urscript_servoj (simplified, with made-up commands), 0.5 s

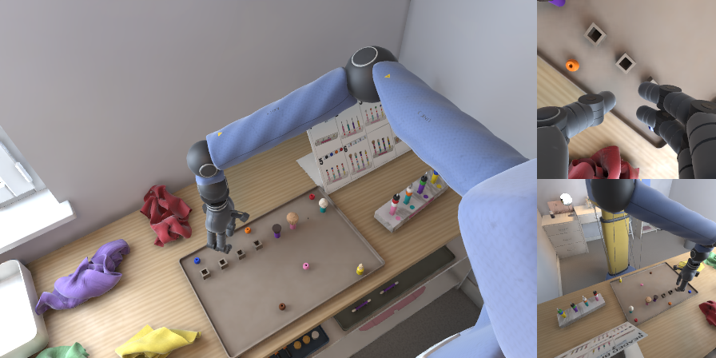R joints 84 22 -110 87 -67 -5 35, 785 -69 103, 0 0 -100, -51 86 0, 25, tips 0 -24 177, 15 23 178, -15 23 178. Torso joints 877. Base. Camera 133 215 1258, 50 -36 -79, -64 -77 -6
servoj([1.4629, 0.3876, -1.9234, 1.5209, -1.1742, -0.0844, 0.6045])
rq_move(214)
set_thumb([0.000, -0.024, 0.177])
set_index([0.015, 0.023, 0.178])
set_middle([-0.015, 0.023, 0.178])
set_torso([0.877])
set_base([0.000, 0.000, 0.0000])

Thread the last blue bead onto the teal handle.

servoj([1.4173, 0.2055, -1.9021, 1.2777, -1.1774, -0.0501, 0.6800])
set_index([0.015, 0.024, 0.178])
set_base([0.000, 0.000, 0.0001])
